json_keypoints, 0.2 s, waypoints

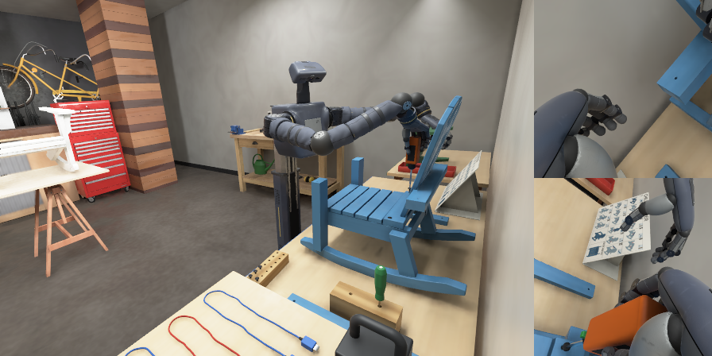R 589 55 411, 8 2 -100, 7 100 3, 37, tips 15 20 124, 22 71 125, 5 74 125, -13 65 121, -27 68 109. L 599 242 398, 0 0 -100, -99 13 0, 73, tips 15 -3 124, 21 -91 126, 4 -91 125, -13 -91 121, -28 -93 108. Base. Camera 1036 -1052 664, -75 59 -30, 63 77 -7
{"right": {"points": [579.7, 52.7, 530.7, 587.1, 26.8, 410.3, 591.0, 83.8, 411.8], "thumb": [15.0, 20.2, 124.3], "index": [21.6, 70.8, 125.4], "middle": [5.0, 73.9, 125.2], "ring": [-13.3, 65.2, 121.0], "little": [-27.5, 68.0, 109.3]}, "left": {"points": [598.5, 242.6, 518.0, 552.4, 248.5, 398.0, 644.8, 236.3, 398.1], "thumb": [15.3, -2.6, 124.2], "index": [21.2, -90.7, 125.6], "middle": [4.1, -90.9, 125.3], "ring": [-12.6, -91.2, 121.5], "little": [-27.9, -93.1, 107.8]}, "base": [0.0, 0.0, 0.000]}

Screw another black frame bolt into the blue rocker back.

{"right": {"points": [580.1, 52.6, 523.0, 587.8, 33.6, 402.9, 590.7, 75.7, 403.8], "thumb": [16.2, 52.2, 114.3], "index": [20.3, 56.4, 121.4], "middle": [5.1, 60.8, 121.2], "ring": [-12.9, 63.6, 120.1], "little": [-27.4, 67.9, 109.2]}, "left": {"points": [598.3, 242.8, 518.0, 552.2, 248.8, 397.9, 644.8, 236.6, 398.1], "thumb": [15.3, -2.7, 124.2], "index": [21.2, -90.9, 125.8], "middle": [4.1, -91.2, 125.6], "ring": [-12.6, -91.9, 121.1], "little": [-27.9, -93.2, 108.1]}}
